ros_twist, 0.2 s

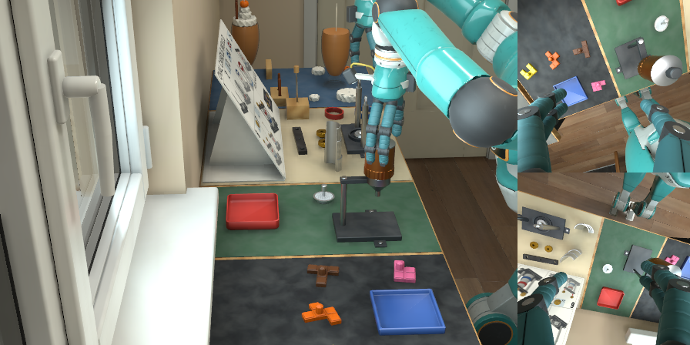R 399 -176 286, -4 3 -100, -31 95 4, 105, tips 0 -62 146, 12 60 147, -12 60 147. L 408 130 255, 0 0 -100, -43 -90 0, 106, tips 0 62 146, 12 -61 147, -12 -61 147. Base. Camera 651 1365 836, -1 -89 -46, -100 2 -2

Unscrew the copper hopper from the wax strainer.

right_twist: {linear: {x: -0.057, y: -0.102, z: -0.099}, angular: {x: 0.13, y: 0.14, z: 1.10}}
right_gripper: {position: 0.090}
right_thumb: {thumb_x: 0.000, thumb_y: 0.017, thumb_z: 0.004}
right_index: {index_x: 0.000, index_y: -0.039, index_z: 0.004}
right_middle: {middle_x: 0.000, middle_y: -0.039, middle_z: 0.004}
left_twist: {linear: {x: -0.006, y: -0.097, z: -0.007}, angular: {x: 0.00, y: 0.00, z: -1.67}}
left_gripper: {position: 0.090}
left_thumb: {thumb_x: 0.000, thumb_y: -0.016, thumb_z: 0.000}
left_index: {index_x: 0.000, index_y: 0.032, index_z: -0.001}
left_middle: {middle_x: 0.000, middle_y: 0.032, middle_z: -0.001}
cmd_vel: {linear: {x: 0.001, y: 0.001}, angular: {z: 0.00}}
